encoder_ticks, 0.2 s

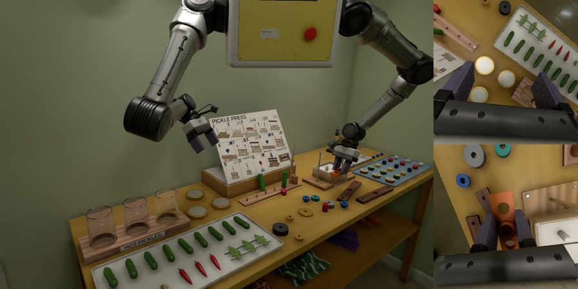R joints 29 66 -96 95 77 -31 88, 210 -378 118, -16 30 -94, 87 48 0, 30. L joints -41 21 1 135 53 -104 76, 93 214 279, -35 -51 -79, -84 55 2, 94. Torso joints 741. Base. Camera -874 232 594, 95 -5 -31, -5 -100 0
2377,2794,953,3131,2929,1691,3049,30,1581,2292,2061,3580,2654,865,2916,94,741,0,0,2048

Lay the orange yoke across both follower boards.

2425,2767,971,3071,3021,1636,2965,0,1581,2292,2061,3580,2654,865,2916,94,741,0,0,2048
